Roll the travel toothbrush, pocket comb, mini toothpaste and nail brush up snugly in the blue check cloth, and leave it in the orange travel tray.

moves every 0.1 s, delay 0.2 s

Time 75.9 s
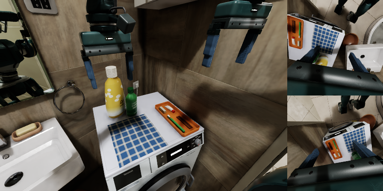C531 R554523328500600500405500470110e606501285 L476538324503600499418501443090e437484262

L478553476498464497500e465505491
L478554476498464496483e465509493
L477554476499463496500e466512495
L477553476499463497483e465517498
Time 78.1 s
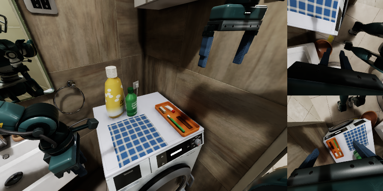C531 R553524331501600501403501476110e605502287 L451598298512599506543500410030e394502256

R491508519503514500500e493508516
R490510521504516500500e492509517
R489512523504518501500e492511518
R488513524504520502500e491514520
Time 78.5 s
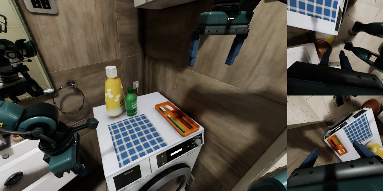C531 R550526338502600505400503495110e602504293 L451598298512599506543500410030e394502256

R487515525504521503500e491517520
R487517526504522504500e491519520
R487519527504524505500e491522520
R488522527504526506500e491525520
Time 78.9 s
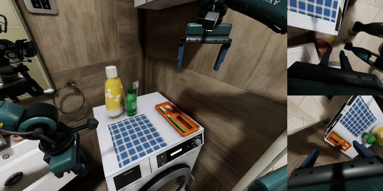C531 R545532348502599511403500524110e598510302 L451598298512599506543500410030e394502256

R490524527503527507500e491527518
R491526527502528508500e491529517
R492529527501530508500e491531516
R495532526500531509500e492533514
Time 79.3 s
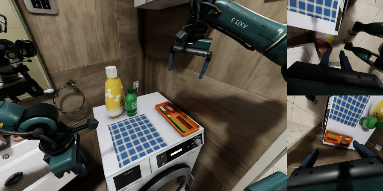C531 R540541359499599515419490558110e593520310 L451598298512599506543500410030e394502256

R498534524499532509500e495534510
R501536523498533508500e493536509
R504538521498533508500e495536506
R507541519497534508500e497537503 Le499503499
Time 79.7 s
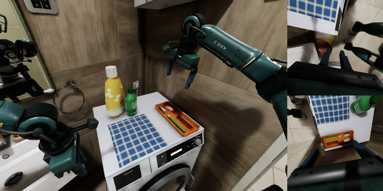C531 R537555371494598517456482588110e590535316 L451598298512599506543500410030e394502256

R511540517497533507500e497535501
R513542514496533506500e498534498
R516544511496533505500e499534496
R518542508496531504500e500532494
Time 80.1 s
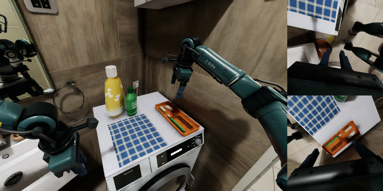C531 R540571379491598517505484599110e588550318 L451598298512599506543500410030e394502256

R520541506495530504500e501530492
R520539503495528503500e501526492
R520538501496526502500e501526491
R520535499496524501500e502522490
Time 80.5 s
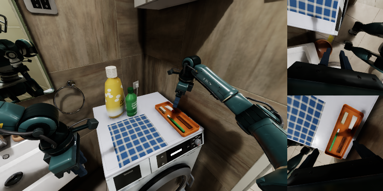C531 R548590383491599514551492586110e588564315 L451598298512599506543500410030e394503256

R519531497496521500500e502518491
R517526496497518500500e502516492
R515523496497515500500e502514492
R513518497498512500500e501510494
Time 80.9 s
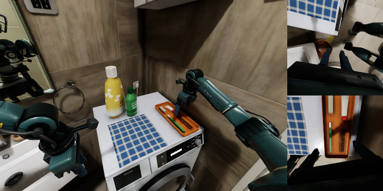C531 R557605382494599511578498562110e589574311 L451598298512599506543500410030e394502256

R510514498498509499500e500508495
R506509498499506499500
hold
R501500499500501500500
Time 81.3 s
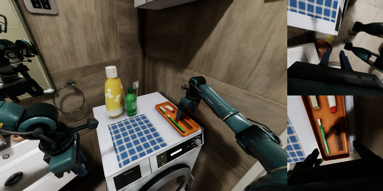C531 R562614381496600508589500546110e589578309 L451598298512599506543500410030e394502256

hold
hold
hold
R494509502500499500489
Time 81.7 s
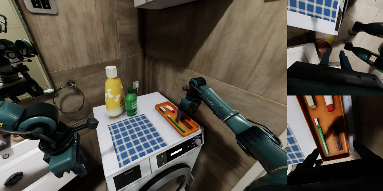C531 R563614380496600508590500543110e589579308 L451598298512599506543500410030e394502256

R488518503500499500482
R487524502500499500500
R491524502500499500500
R495523501
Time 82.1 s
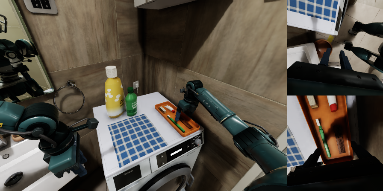C531 R560619381496600508590500544094e588580308 L451598298512599506543500410030e394502256

R498521501
R499516500
R500511500
R500506500
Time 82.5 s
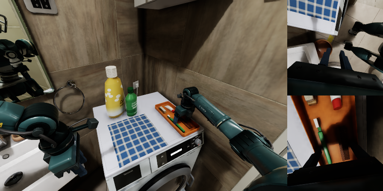C531 R558629382496600507589500545092e586583308 L451598298512599506543500410030e394502256

R500502500
hold
hold
R500501500
R500500500500500501460
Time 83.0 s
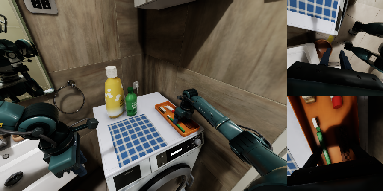C530 R558631382496600508589500545092e585584308 L451598298512599506543500410030e394502257

R500500500500500501460
R500500500500500500460
R499500500500500500460
R499500500500500500466
hold
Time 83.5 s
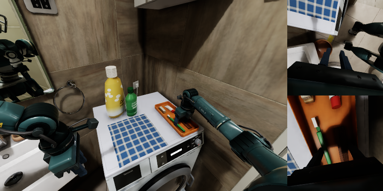C531 R558630382496600508589500545073e586584307 L451598298512599506543500410030e394502256

hold
hold
R500498500
R500488500
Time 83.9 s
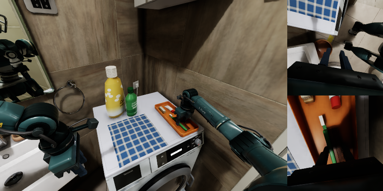C531 R558630382496600508589500545042e585584307 L451598298512599506543500410030e394502256

R499476499500501500500
R490470496500507500500
R479472492500516500500
R463483487499528500500e487503505
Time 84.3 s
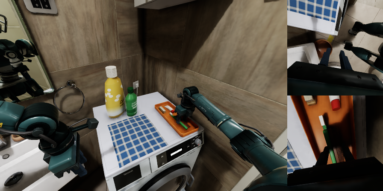C531 R558625381496600508590500544042e586582308 L451598298512599506543500410030e394502256

R450494483499538500500e484502507
R444500480500542500500e483497510
R443501479500542500500e482493511
R443501479500543500500e477490514
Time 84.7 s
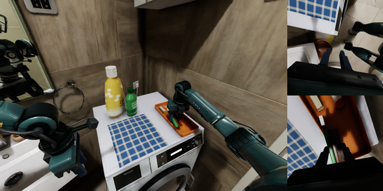C531 R543618376499600509600500508042e582582310 L451598298512599506543500410030e394502256

R443501479500544500500e470492514
R443501479499544500500e466491514
R444502479499542500500e463491512
R450506481500536500500e464495508
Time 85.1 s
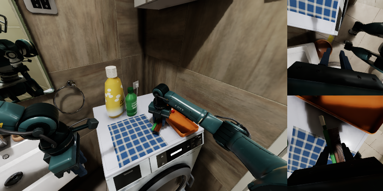C531 R518618367505600508585500448042e572579316 L451598298512599506543500410030e394502256

R458511484500528501500e468503502
R471515488500516501500
R483516492
R492511496500501500500
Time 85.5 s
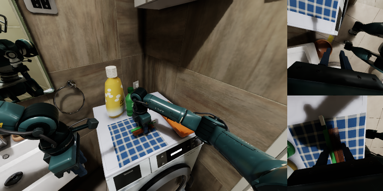C530 R497621359508600504547500412042e556577319 L451598298512599506543500410030e394502256

R496505499
R499501500
hold
hold
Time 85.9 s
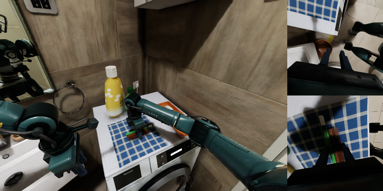C531 R492626357508600503543500410042e552579318 L451598298512599506543500410030e394502256

hold
hold
R498505501
R497510501500499500500
R496512500
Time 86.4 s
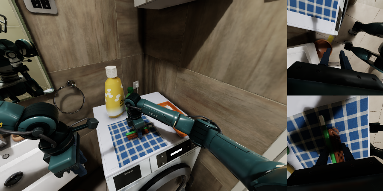C531 R492626357508600503543500410042e552579318 L451598298512599506543500410030e394502256

R496510500500499500509
R497506500
hold
R500501500
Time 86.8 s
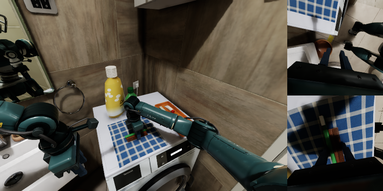C531 R490630357508600503544500410048e551581318 L451598298512599506543500410030e394502256

hold
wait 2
R500488500
R501476501501499500500
R505468506501495500500
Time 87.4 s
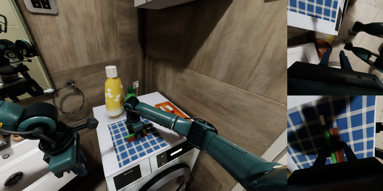C531 R490631357508600503544500410051e550581318 L451598298512599506543500410030e394502256

R511469513502489500497
R523477528504476499500
R534489542506464498497
R539495548507458497500
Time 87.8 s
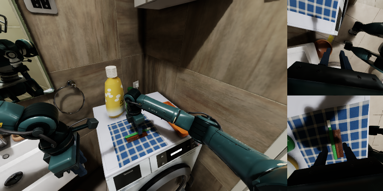C531 R492619360507600506551501414048e553576320 L451598298512599506543500410030e394502256

R540496550508456497500
R539496550508455498500
R539495549508456498495
R538495548508456498500
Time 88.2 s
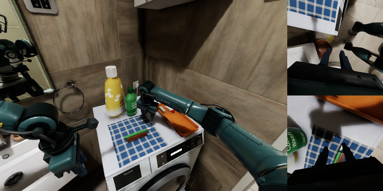C531 R508615379504598519590505457045e564569322 L451598298512599506543500410030e394502256

R535496545508458498500
R531500541507464498500
R525505535506473499500
R516510525504484499500
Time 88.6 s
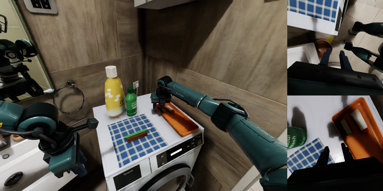C531 R524614400491595528598503520040e571564322 L451598298512599506543500410030e394502256

R510512517
R504509509
R501504504
R500501501500500500500
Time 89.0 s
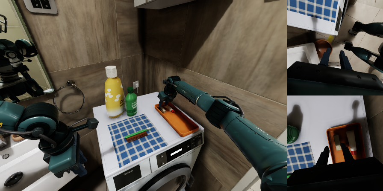C531 R533617412485594531589500545040e565562324 L451598298512599506543500410030e394502256

hold
hold
R500510502500502500497
R500519504500503500500
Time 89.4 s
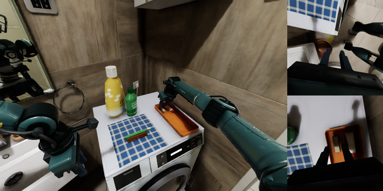C531 R533618413485594531589500545040e563562324 L451598298512599506543500410030e394502256

R499523503
R499520501
R500512500
hold
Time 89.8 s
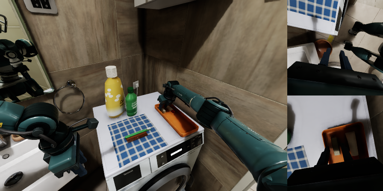C531 R533626414485594531590500543037e558563324 L451598298512599506543500410030e394502256

hold
R500499500500500500495
hold
hold
